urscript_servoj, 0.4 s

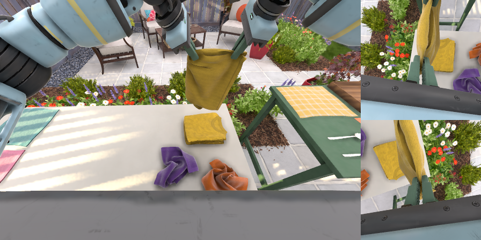R joints 121 37 -73 88 -92 93 -40, 584 -181 1184, 34 17 -92, 94 0 35, 7. L joints 121 16 -77 78 -85 70 -32, 582 -47 1181, 28 -53 -80, -94 2 -34, 7. Torso joints 454. Base. Head 0 52. Camera 161 0 1363, 62 0 -78, 0 -100 0
servoj([2.1188, 0.6404, -1.2806, 1.5378, -1.6027, 1.6197, -0.6968]) # right
rq_move(238) # right
servoj([2.1064, 0.2732, -1.3457, 1.3623, -1.4889, 1.2286, -0.5609]) # left
rq_move(239) # left
set_torso([0.454])
set_base([0.000, 0.000, 0.0000])
set_head([-0.0014, 0.8990])

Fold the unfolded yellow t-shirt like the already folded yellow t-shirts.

servoj([2.1189, 0.6409, -1.2806, 1.5390, -1.6036, 1.6192, -0.6964]) # right
rq_move(242) # right
servoj([2.1064, 0.2741, -1.3458, 1.3641, -1.4902, 1.2274, -0.5602]) # left
rq_move(245) # left
set_base([0.000, 0.041, 0.0000])
set_head([0.0013, 0.8983])
